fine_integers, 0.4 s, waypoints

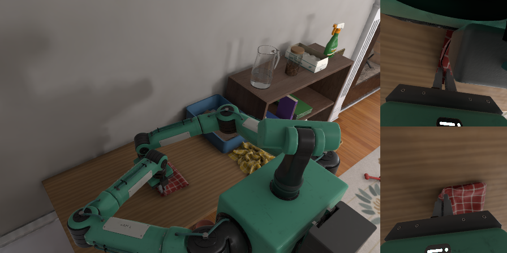R 649 78 32, 1 -12 -99, 1 -99 12, 3. L 539 85 31, 0 -12 -99, 0 -99 12, 8. Base. Camera -178 554 1158, 57 -49 -66, -62 -78 4
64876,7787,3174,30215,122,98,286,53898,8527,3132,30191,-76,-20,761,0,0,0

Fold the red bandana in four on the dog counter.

64763,6418,7324,29827,124,13,0,53847,7180,7436,29841,-63,-105,433,-5,8,3
